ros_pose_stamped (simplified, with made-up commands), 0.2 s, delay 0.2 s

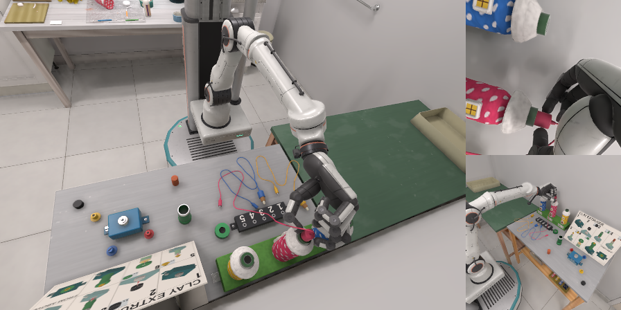R 835 -59 236, 56 -73 -39, 81 58 8, 14, tips 24 42 154, 26 91 156, 9 62 99, -14 58 88, -30 56 79. Base. Camera 860 -307 698, -50 30 -81, 34 93 13
pose: {position: {x: 0.8353, y: -0.0588, z: 0.2358}, orientation: {x: 0.401, y: 0.732, z: -0.224, w: 0.504}}
gripper: {position: 0.0138}
thumb: {thumb_x: 0.0239, thumb_y: 0.0416, thumb_z: 0.1542}
index: {index_x: 0.0259, index_y: 0.0911, index_z: 0.1559}
middle: {middle_x: 0.0090, middle_y: 0.0623, middle_z: 0.0991}
ring: {ring_x: -0.0139, ring_y: 0.0584, ring_z: 0.0875}
little: {little_x: -0.0303, little_y: 0.0556, little_z: 0.0789}
base: {forward: 0.0000, left: 0.0000, turn_left: 0.000}

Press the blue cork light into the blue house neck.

pose: {position: {x: 0.8351, y: -0.0587, z: 0.2355}, orientation: {x: 0.401, y: 0.732, z: -0.223, w: 0.504}}
gripper: {position: 0.0227}
thumb: {thumb_x: 0.0238, thumb_y: 0.0354, thumb_z: 0.1548}
index: {index_x: 0.0232, index_y: 0.0980, index_z: 0.1563}
middle: {middle_x: 0.0090, middle_y: 0.0616, middle_z: 0.1057}
ring: {ring_x: -0.0139, ring_y: 0.0582, ring_z: 0.0921}
little: {little_x: -0.0302, little_y: 0.0559, little_z: 0.0847}
